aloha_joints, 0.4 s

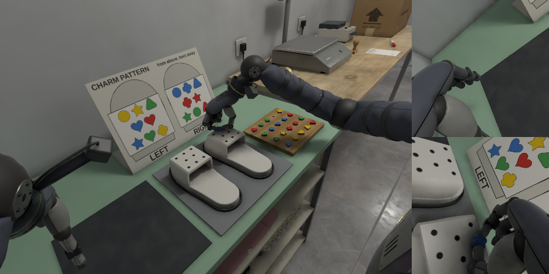R joints 61 29 -41 91 64 -83 -4, 611 -112 75, 2 2 -100, 68 74 3, 7, tips 18 31 106, 18 61 108, 6 44 65, -10 42 58, -22 41 52. L joints 94 80 -71 119 78 -82 40, 482 356 174, 0 0 -100, -100 -2 0, 96, tips 15 12 123, 21 -103 125, 4 -106 126, -13 -107 121, -28 -104 102. Torso joints 597. Camera 158 303 491, 64 -50 -58, -67 -74 -10
[1.642, 1.392, -1.232, 2.072, 1.370, -1.425, 0.692, 1.00, 0.015, 0.012, 0.123, 0.021, -0.103, 0.125, 0.004, -0.106, 0.126, -0.013, -0.107, 0.121, -0.028, -0.104, 0.102, 1.061, 0.500, -0.707, 1.585, 1.109, -1.444, -0.077, 0.07, 0.018, 0.031, 0.106, 0.018, 0.061, 0.108, 0.006, 0.044, 0.065, -0.010, 0.042, 0.058, -0.022, 0.041, 0.052, 0.597]

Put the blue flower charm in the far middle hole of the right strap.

[1.642, 1.392, -1.232, 2.072, 1.370, -1.426, 0.692, 1.00, 0.015, 0.012, 0.123, 0.021, -0.105, 0.125, 0.004, -0.107, 0.126, -0.013, -0.107, 0.121, -0.028, -0.104, 0.102, 1.059, 0.500, -0.708, 1.584, 1.108, -1.442, -0.078, 0.09, 0.018, 0.029, 0.106, 0.018, 0.063, 0.108, 0.006, 0.044, 0.065, -0.010, 0.041, 0.058, -0.021, 0.041, 0.052, 0.597]
